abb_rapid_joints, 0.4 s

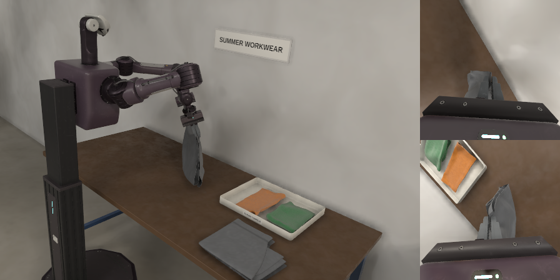R joints 130 54 -134 121 -73 -7 -81, 468 -310 1101, 26 -22 -94, -73 59 -34, 5. L joints 96 -4 -102 39 -68 -1 9, 705 -14 1101, 39 -5 -92, 73 -59 34, 7. Torso joints 854. Base. Camera -808 -1480 1757, 71 60 -36, 67 -74 8
T_ROB_R: MoveAbsJ [129.5,54.3,-134.1,120.6,-73.3,-6.6,-81.1], vmax, fine, tool0;
T_ROB_R: g_MoveTo 4.6;
T_ROB_L: MoveAbsJ [95.5,-4.4,-102.0,39.4,-67.7,-1.3,8.9], vmax, fine, tool0;
T_ROB_L: g_MoveTo 6.6;
Set_torso [853.8];
Set_base [0.0,0.0,0.0];

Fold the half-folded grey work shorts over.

T_ROB_R: MoveAbsJ [129.6,54.3,-134.0,120.9,-73.5,-6.5,-80.8], vmax, fine, tool0;
T_ROB_R: g_MoveTo 6.8;
T_ROB_L: MoveAbsJ [95.6,-3.6,-101.7,40.6,-67.8,-1.7,9.3], vmax, fine, tool0;
T_ROB_L: g_MoveTo 6.9;
Set_base [-0.1,0.0,0.0];
